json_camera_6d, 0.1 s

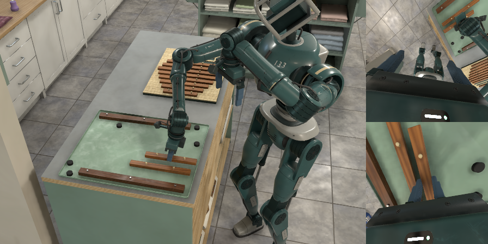R -53 144 1808, -18 74 65, 23 -62 75, 25. L 157 -99 1468, 1 78 63, -49 -55 68, 110. Base. Camera 1297, -1 -78 -63
{"right": {"position": [-0.053, 0.144, 1.808], "rotation": [-0.957, -0.283, 0.058, 0.227, -0.616, 0.755], "gripper": 0.025}, "left": {"position": [0.157, -0.099, 1.468], "rotation": [-0.873, 0.316, -0.370, -0.487, -0.546, 0.682], "gripper": 0.110}, "base": [0.000, 0.000, 0.000]}

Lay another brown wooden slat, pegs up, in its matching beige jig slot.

{"right": {"position": [-0.049, 0.102, 1.817], "rotation": [-0.958, -0.282, 0.059, 0.228, -0.617, 0.754], "gripper": 0.000}, "left": {"position": [0.157, -0.099, 1.468], "rotation": [-0.873, 0.316, -0.371, -0.487, -0.546, 0.682], "gripper": 0.110}, "base": [0.000, 0.000, 0.000]}
